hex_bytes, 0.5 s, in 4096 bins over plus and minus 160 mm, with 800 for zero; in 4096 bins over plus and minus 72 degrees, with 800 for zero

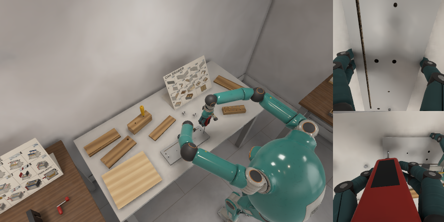R 252 1230 824, 0 100 1, -78 1 -63, 35, tips 0 -27 144, 12 24 145, -12 26 146. L 118 1385 736, 0 100 -1, 59 -1 -81, 119, tips 0 68 146, 12 -68 147, -12 -68 147. Base. Camera 1403, -1 80 60, 100 2 0

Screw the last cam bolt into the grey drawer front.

7FE803827800800800D6E8008008008008008008008008008008008008008008002BF800800800800800800800800800800800800
